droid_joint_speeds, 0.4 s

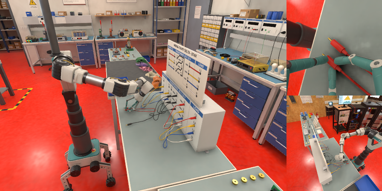R joints 75 28 -95 82 114 -86 71, 456 -63 813, -57 22 -79, 74 -28 -61, 15, tips 0 -20 200, 10 1 196, -11 2 196. Torso joints 394. Base. Camera 258 -1279 1619, 24 85 -48, 96 -28 -1

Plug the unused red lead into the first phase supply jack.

[0.23, 0.16, 0.06, 0.50, -0.25, 0.09, -0.33, 1.00, 0.000, 0.000, 0.000, 0.000, 0.000, 0.000, 0.000, 0.000, 0.000, 0.001, 0.000, 0.000, 0.000]
